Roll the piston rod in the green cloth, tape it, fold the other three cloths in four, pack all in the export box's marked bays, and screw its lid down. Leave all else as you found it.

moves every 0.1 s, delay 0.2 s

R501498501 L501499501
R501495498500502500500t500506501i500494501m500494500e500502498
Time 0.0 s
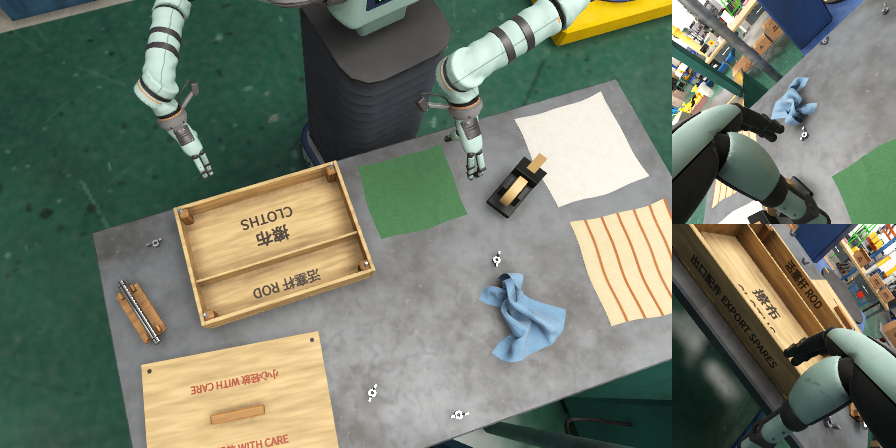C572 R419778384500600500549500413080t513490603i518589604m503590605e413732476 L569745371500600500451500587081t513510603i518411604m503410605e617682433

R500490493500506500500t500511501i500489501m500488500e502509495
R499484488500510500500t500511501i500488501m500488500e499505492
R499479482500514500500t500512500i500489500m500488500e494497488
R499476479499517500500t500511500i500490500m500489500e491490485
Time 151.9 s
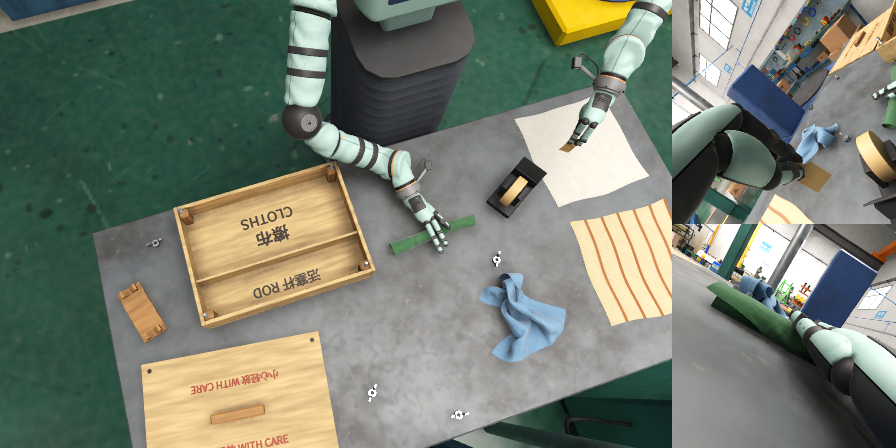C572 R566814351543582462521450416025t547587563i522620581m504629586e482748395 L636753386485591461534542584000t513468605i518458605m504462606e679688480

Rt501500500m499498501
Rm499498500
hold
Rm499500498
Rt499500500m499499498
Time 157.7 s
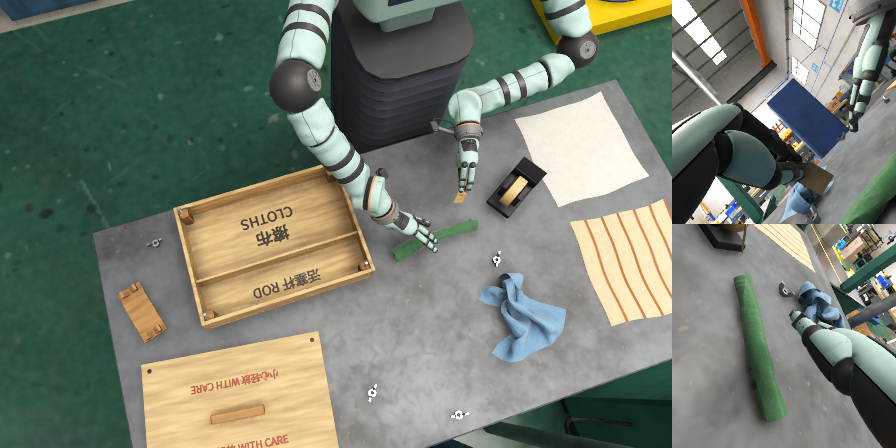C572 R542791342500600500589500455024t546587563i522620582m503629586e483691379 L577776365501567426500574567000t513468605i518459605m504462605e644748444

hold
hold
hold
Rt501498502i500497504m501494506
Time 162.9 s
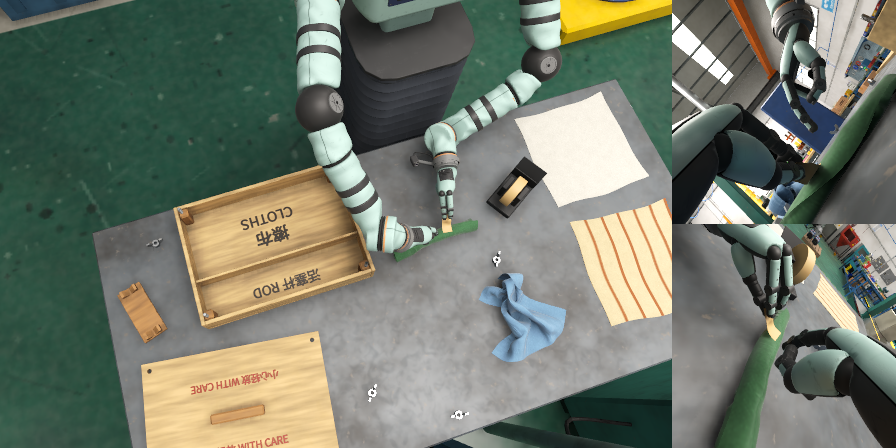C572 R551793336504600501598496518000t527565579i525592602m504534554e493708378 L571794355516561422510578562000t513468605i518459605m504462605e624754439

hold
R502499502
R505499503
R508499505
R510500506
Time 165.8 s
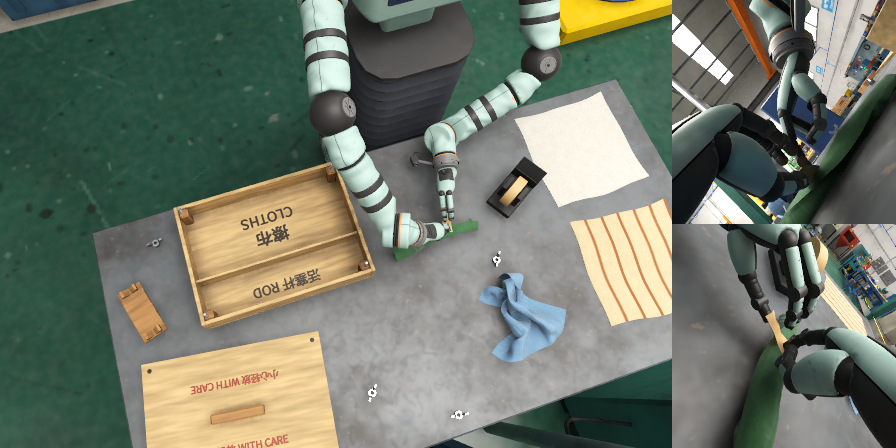C572 R560800341505600501598495518000t527565579i524593601m504534554e499714379 L571794355516561422510578562020t513478604i518445606m504445605e624754439

Lt500501500
Lt500499500
Ri499497501 Lt500498500
hold
L500498503t500498500
Ri499497501 L500496505
L500495508
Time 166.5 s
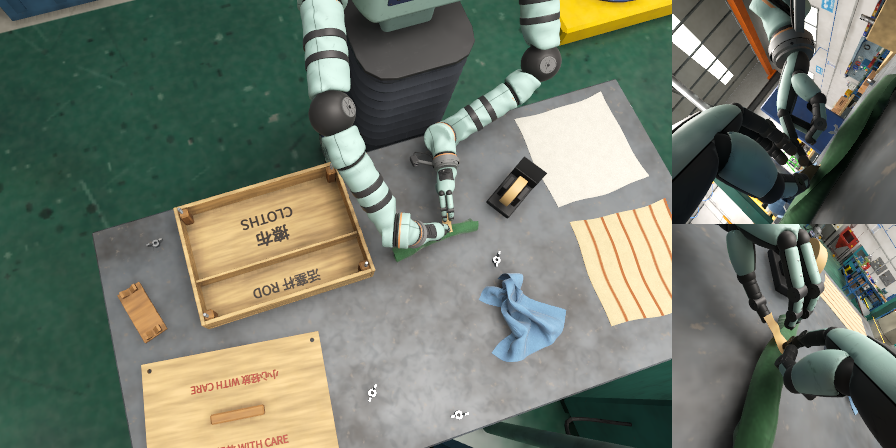C572 R560800341505600501598495518000t527565579i524593602m504534554e499714379 L571794355516561422510578562020t513478604i518445606m504445605e624754439

L499494509t500499500e505498500
L499494509
R500501501i499496501 L500494510
L500494510
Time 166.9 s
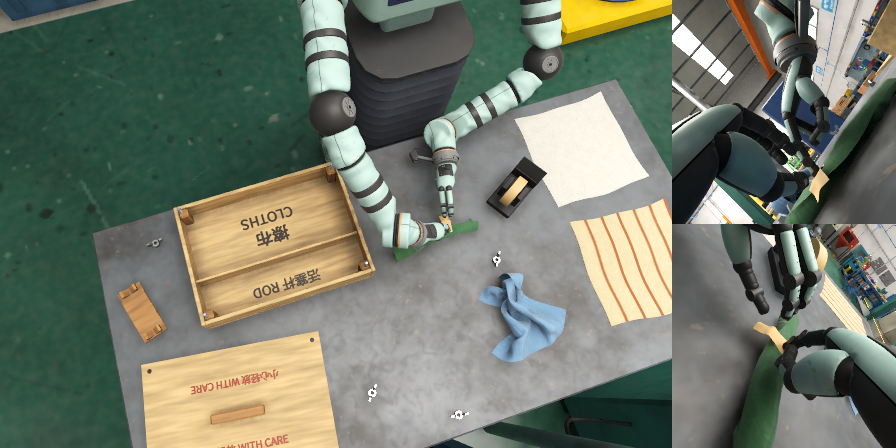C572 R560800341505600501598495518000t527565579i524593602m504534554e499714379 L570793358515561422510578562019t513476604i518445606m504445605e627754440

L499494509
L499495507
L500497505
hold
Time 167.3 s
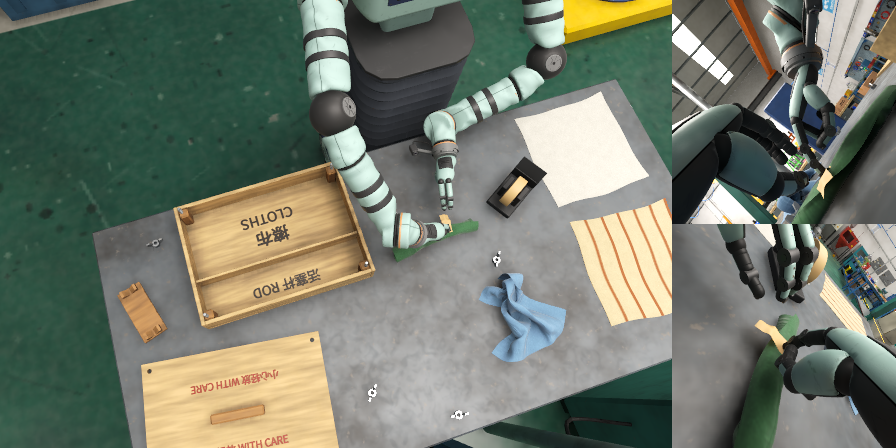C572 R560800341505600501598495518000t527565579i524592602m504534554e499714379 L570791362515561422510578562018t513476604i518445606m504445605e628755442

hold
hold
Ri500497501
hold
L500499500
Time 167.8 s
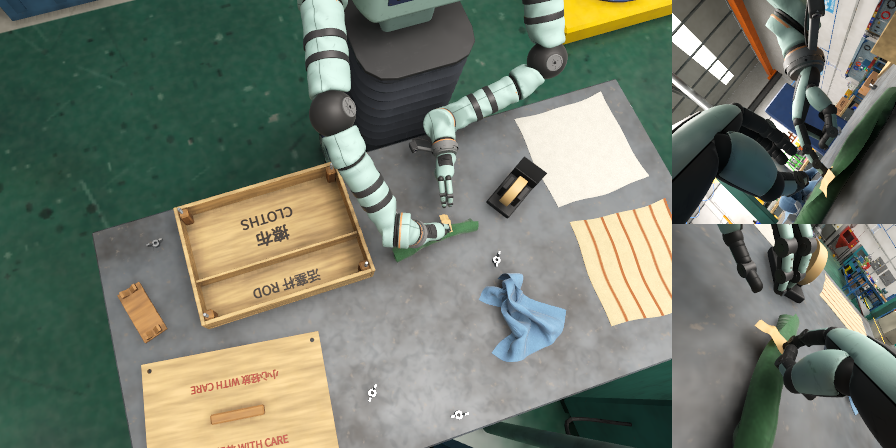C572 R560800341505600501598495518000t527565579i524592602m504534554e499714379 L570790363516561422510578562018t513476604i518445606m504445605e629755442

hold
Ri499497502
hold
hold
Ri499496501
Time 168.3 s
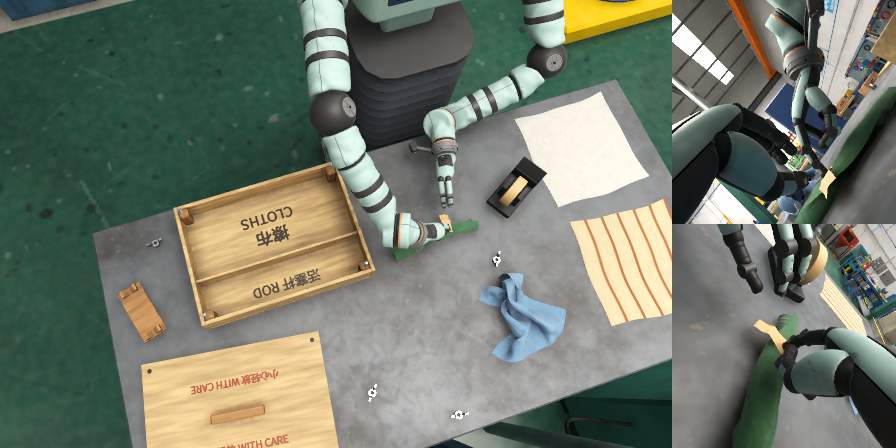C572 R560800341505600501598495518000t527565579i525593602m504534554e499714379 L570790362516561422510578562018t513476604i518445606m504445605e628755442

hold
Lt512496500i501489501m500496501
Lt532481494i502469498m499476504
Lt541465481i503448487m500449497
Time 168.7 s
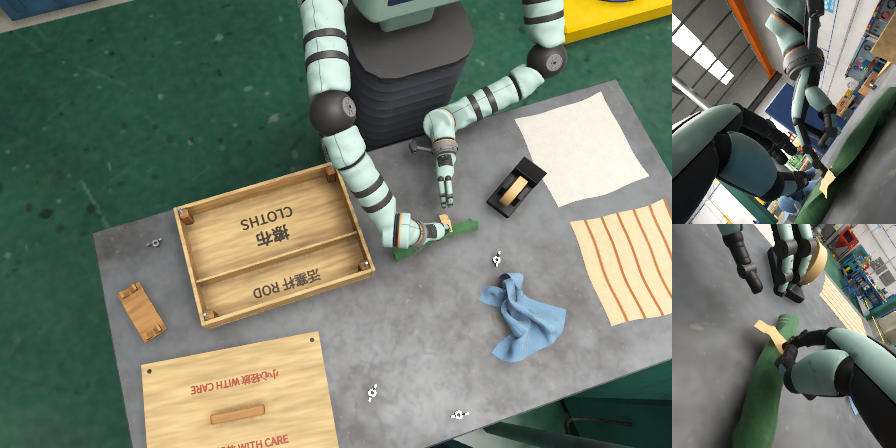C572 R560800341505600501598495518000t527565579i524592602m504534554e499714379 L570791362516561422510578562020t518475605i518440606m504443606e628755442

Ri499497501 Lt532453468i503450480m500438485
Lt506451462i503464478m501448477
Li502482485
Lt490481485i501492492m500489489
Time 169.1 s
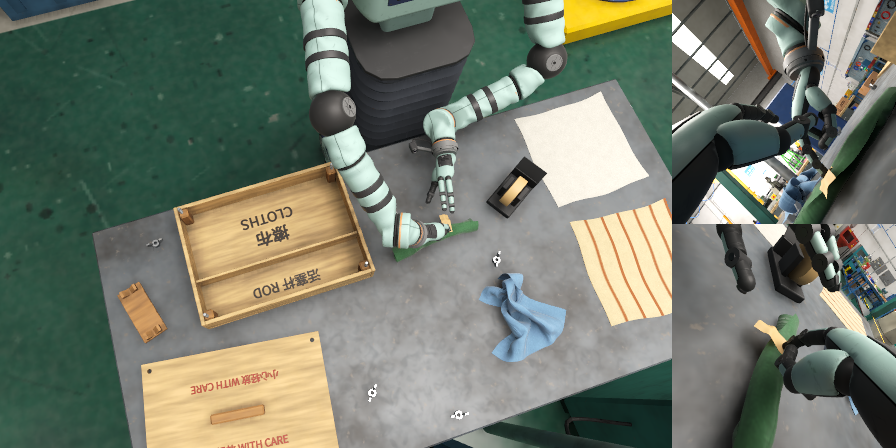C572 R560800341505600501598495518000t527565579i524592602m504534554e499714379 L570790362516561422510578562034t558432578i521388590m503383597e629755442

Ri498496502 Li500496496
Lt497497498i500498498
Lt497499500m500501500
R500500501 Lt498499500m500497497
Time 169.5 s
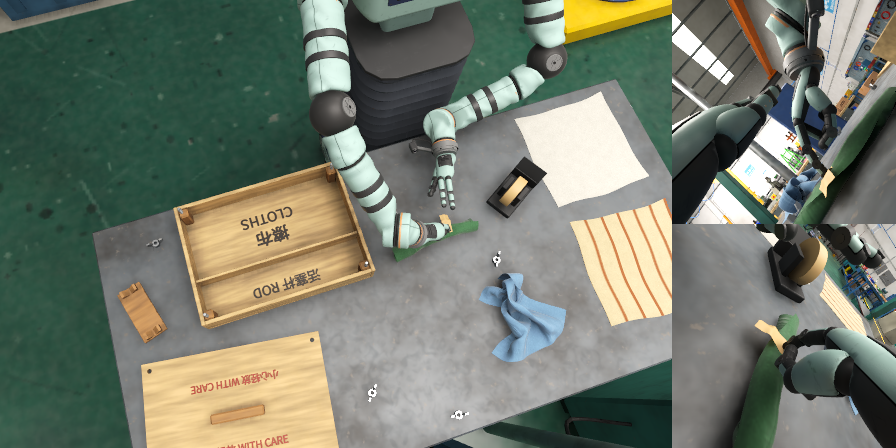C572 R560800341505600501598495518000t527565579i524592602m504534554e499714379 L570790362516561422510578562024t549413562i522380582m504374589e629755442

R500499501
R499497501
R499495501i500497501 Lm500500499
R500494501i500498500 Lt501500500m500500499
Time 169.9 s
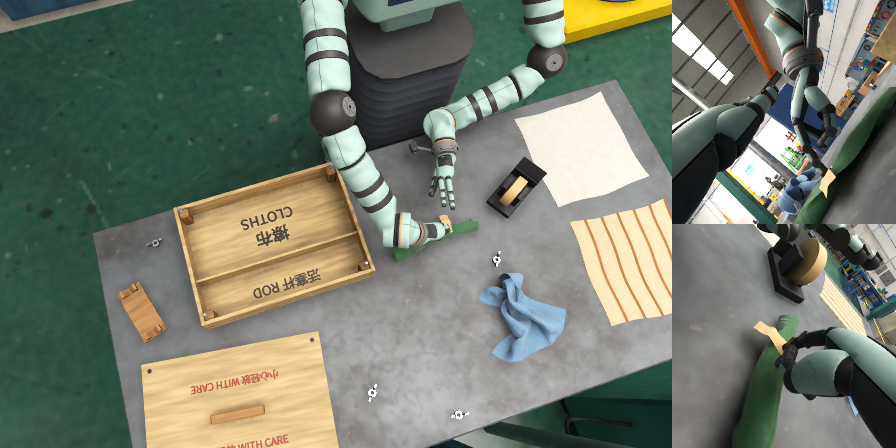C572 R560799341505600501598495518000t527565579i523590603m504534554e499714379 L570791362515561422510578562024t547413562i522379581m504372587e629755442

R500493502i501501499
R500494502i501503499 Lm500501500
R500496501 Lm500497496
R500497501
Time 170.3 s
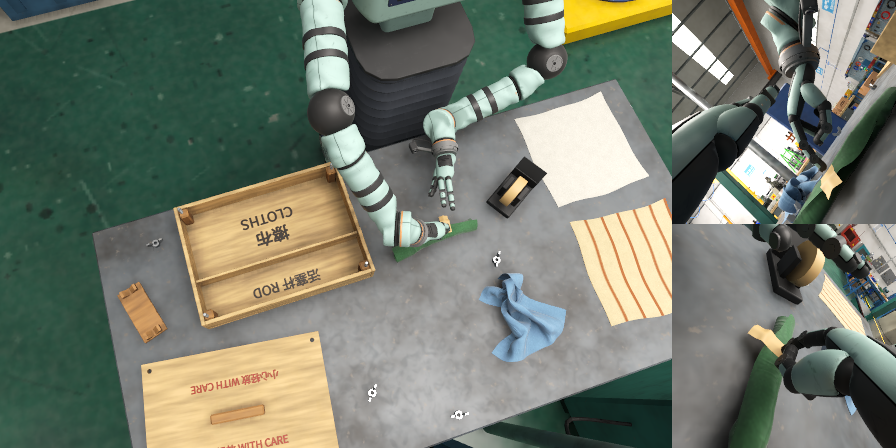C572 R560798341504600501598496518000t527565579i523590603m504534554e498711379 L570791362516561422510578562023t548413562i522379581m504375590e629755442

Lt499500500
hold
hold
R497493500
R492488497
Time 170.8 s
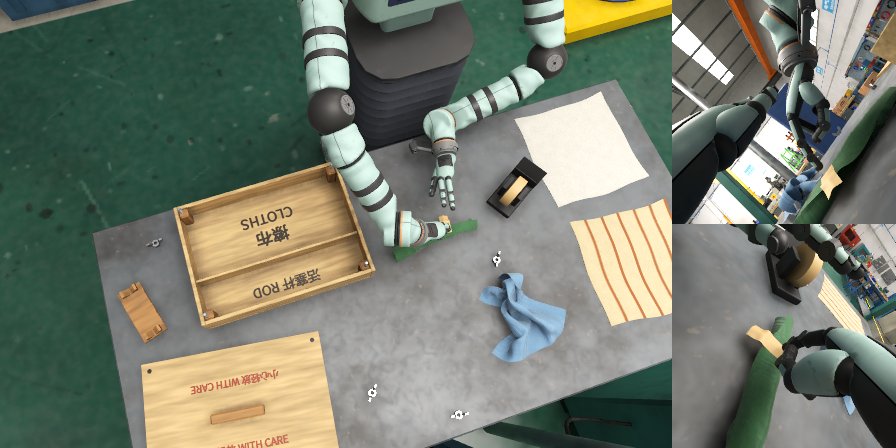C572 R560797341504600501598496518000t527565579i524592602m504534554e499711379 L570791362516561422510578562023t546413562i522379581m504374589e629755442

R486484493
R482482489
R479484487
R477487486
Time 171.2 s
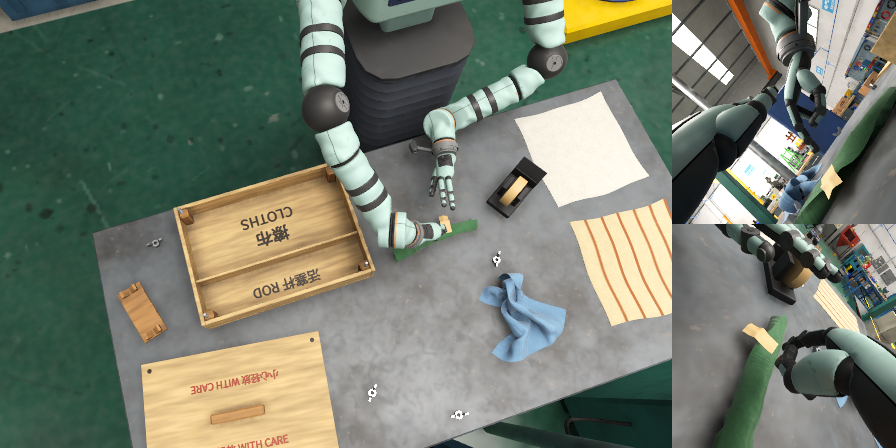C572 R554791337504600501598496518000t527565579i524592602m504534554e495707378 L570791362515561422510578562024t547413562i522379581m504374589e629755442

R477489485 Lm500501500
R477489484 Lm500497496
R477489484 Lm500497496
R478490486
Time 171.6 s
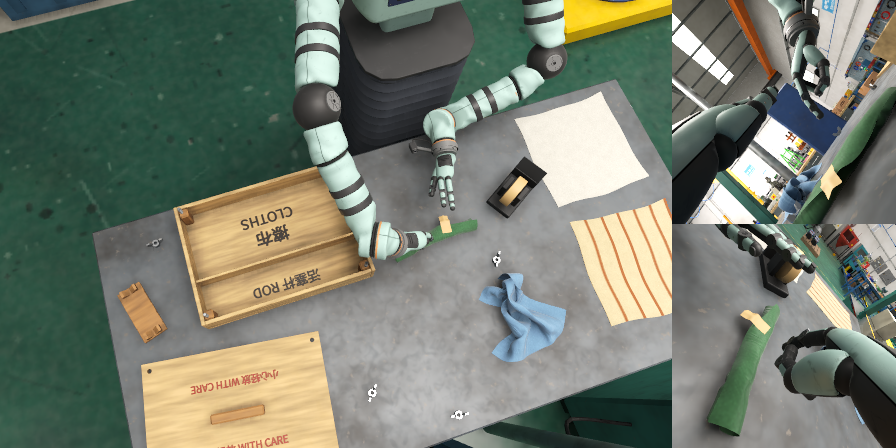C572 R544787330504600501598496518000t527565579i524592602m504534554e492707378 L570791362516561422510578562023t547413562i522379581m504375591e629755442

R484492490
R490494494
hold
hold
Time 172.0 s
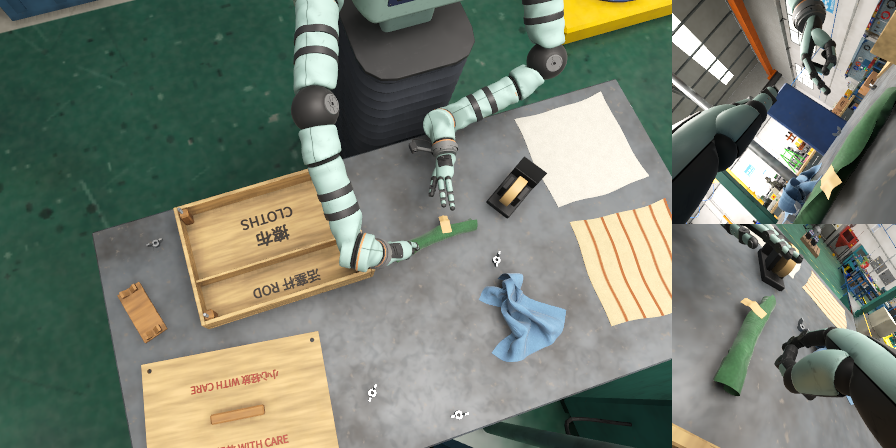C572 R537784324504600501598496518000t527565579i524592602m504534554e491709379 L570791362516561422510578562023t547413562i522379581m504374589e629755442

R500498502
hold
L500498501
L500495502m500501500
L500492502m500497496
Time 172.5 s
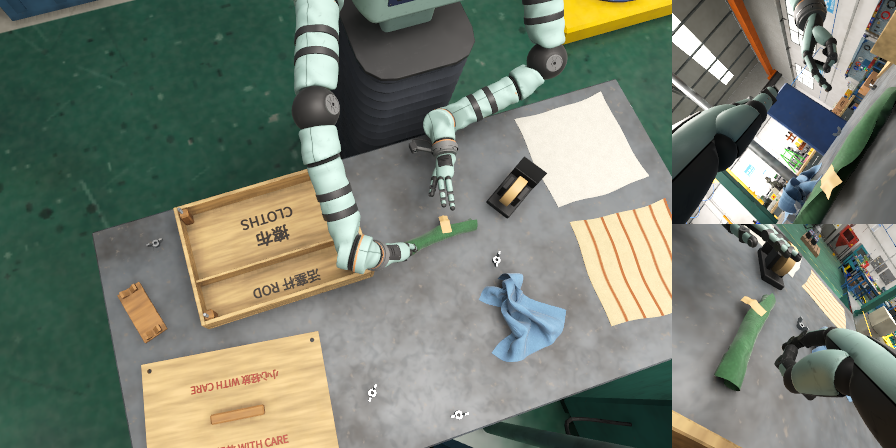C572 R536784324504600501598496518000t527565579i524592602m504534554e491709379 L570791362516561422510578562024t547413562i522379581m504374589e628755442

L499494502502500503500m500497496
L498499501504499506500
L497506499505498508500
L497511498505497510500
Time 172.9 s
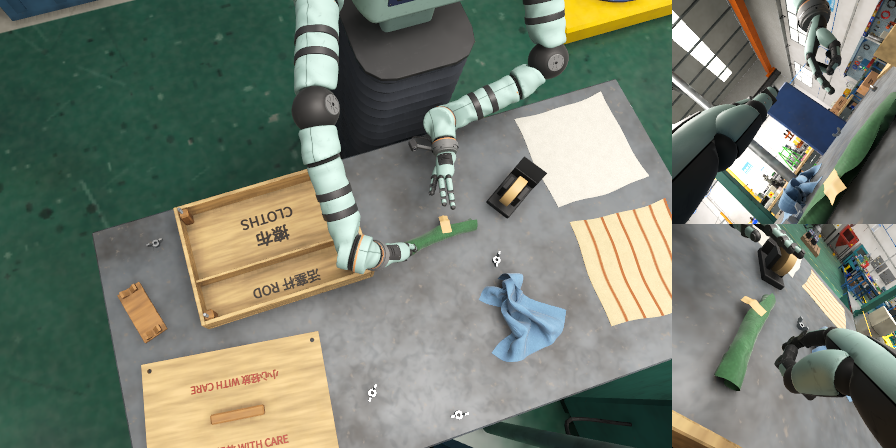C572 R536784324504600501598496518000t527565579i524592602m504534554e491709379 L569790362513565425505575566023t547413562i522379581m504374589e629755442

L497513498505497510500e492503500
L497513498506498510500
L497513498506498510500
L497513498506497510500
